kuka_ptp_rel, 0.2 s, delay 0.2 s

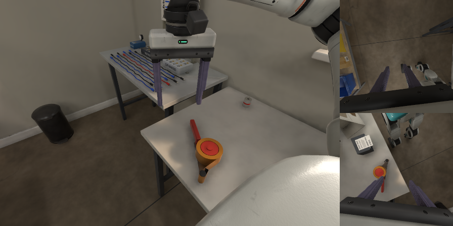R joints 128 58 -105 109 115 -101 85, 393 -281 337, -1 0 -100, 57 82 -1, 91. L joints 109 59 -81 110 109 -110 -124, 390 280 336, 0 0 -100, 2 -100 0, 49. Torso joints 380. Base. Head -38 40. Camera 138 -52 578, 60 -47 -65, -61 -79 0

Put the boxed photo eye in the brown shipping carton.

R: PTP_REL {A1 -0.06, A2 -0.03, A3 -0.02, A4 -0.09, A5 -0.03, A6 0.02, A7 -0.07}
L: PTP_REL {A1 -0.03, A2 -0.07, A3 -0.03, A4 -0.09, A5 -0.04, A6 0.01, A7 -0.04}
SET_base({forward -58.5, left 0.0, turn_left -0.24})
